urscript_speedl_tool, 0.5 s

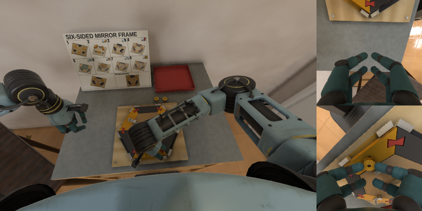R -24 548 131, 8 99 13, -84 0 54, 18, tips 19 -17 108, 19 17 108, -19 14 107, -19 -14 107. L -313 447 192, 0 100 0, 10 0 -99, 7, tips 19 12 131, 19 -11 131, -19 -12 131, -19 11 131. Base. Head -5 58. Camera 588, 0 85 53, 100 0 0

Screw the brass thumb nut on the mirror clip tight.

speedl(in_tool([0.020, -0.036, -0.004, 0.33, -0.01, 2.00]), a=5) # right
rq_move(247) # right
set_thumb([0.000, 0.000, 0.000]) # right
set_index([0.000, 0.000, 0.000]) # right
set_middle([0.000, 0.000, 0.000]) # right
set_ring([0.000, 0.000, 0.000]) # right
speedl(in_tool([0.000, 0.000, 0.000, 0.00, 0.00, 0.00]), a=5) # left
rq_move(238) # left
set_thumb([0.000, 0.000, 0.000]) # left
set_index([0.000, 0.000, 0.000]) # left
set_middle([0.000, 0.000, 0.000]) # left
set_ring([0.000, 0.000, 0.000]) # left
set_base([0.000, 0.000, 0.000])
set_head([0.00, 0.00])
